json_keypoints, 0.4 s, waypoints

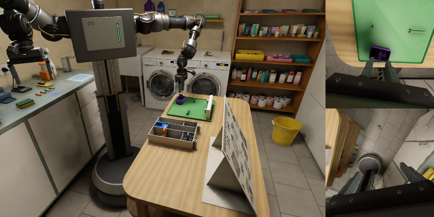R 401 -342 1226, 0 0 -100, 0 -100 0, 110. L 179 473 941, 0 0 -100, 60 -80 0, 33. Base. Camera 1299 -148 1488, -81 34 -48, 40 92 -2
{"right": {"points": [401.1, -341.7, 1346.2, 401.2, -276.8, 1226.2, 401.1, -406.8, 1226.3]}, "left": {"points": [178.8, 473.1, 1060.6, 195.0, 452.4, 940.5, 163.3, 494.6, 940.6]}, "base": [0.0, 0.0, 0.000]}

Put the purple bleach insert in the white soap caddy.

{"right": {"points": [401.6, -341.9, 1346.0, 401.7, -277.0, 1226.0, 401.6, -407.0, 1226.0]}, "left": {"points": [180.0, 472.8, 1012.8, 195.2, 451.7, 892.7, 163.5, 493.9, 892.9]}}
